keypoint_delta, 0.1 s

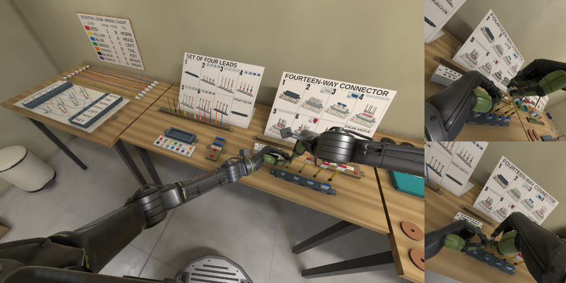R 290 474 361, -5 99 12, 40 -9 91, 0, tips 16 38 125, 17 56 126, 7 44 65, -10 42 58, -22 41 52. L 281 522 366, 96 6 -27, -27 0 -96, 0, tips 15 -41 124, 23 -51 125, 7 -51 124, -10 -41 60, -22 -40 54. Base. Head 6 49. Camera 1426, 0 75 66, 100 0 0

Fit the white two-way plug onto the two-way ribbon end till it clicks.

R500500500498500496502500504t501508498i501491497m500500500r500499500l500500500 L498500501t500498499i500501500m500501499r500500500l500500500 B500500500
